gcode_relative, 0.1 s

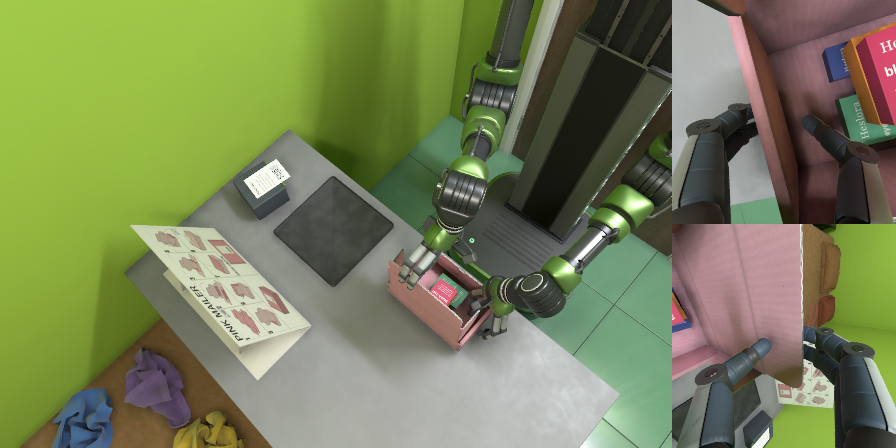R 654 -35 267, 78 -2 -62, 62 -1 78, 28, tips 0 -23 145, 12 23 146, -12 22 147. L 568 110 24, 42 -4 -91, -36 -92 -13, 40, tips 0 29 145, 12 -28 146, -12 -28 146. Base. Camera 948 182 1304, -24 -37 -90, -68 72 -12

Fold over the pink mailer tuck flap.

T1 G91 G1 X-0.9 Y-0.1 Z-1.2 A0.0 B0.0 C0.0 S23.8
T1 M100 (thumb) 0.0 -2.9 1.6
T1 M100 (index) 0.0 1.2 0.2
T1 M100 (middle) 0.0 0.5 1.6
T2 G91 G1 X0.0 Y0.0 Z0.0 A0.0 B0.0 C0.0 S54.6
